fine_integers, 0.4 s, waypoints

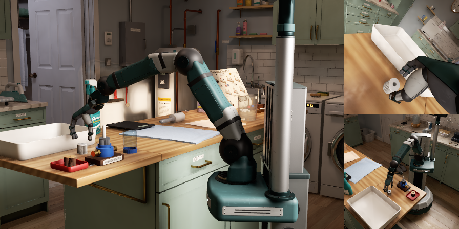R 650 -234 70, 0 0 -100, 92 -40 0, 60, tips 15 9 124, 21 84 125, 4 84 126. Base. Camera 187 1520 425, 6 -99 -15, -100 -6 0
65035,-23430,7000,-26219,-17243,-38,5980,1496,937,12426,2085,8410,12548,431,8424,12553,0,0,0

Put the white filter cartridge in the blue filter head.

64959,-23548,6787,-26224,-17248,-35,6031,1502,1019,12426,2082,8431,12548,434,8443,12556,7,-1,0
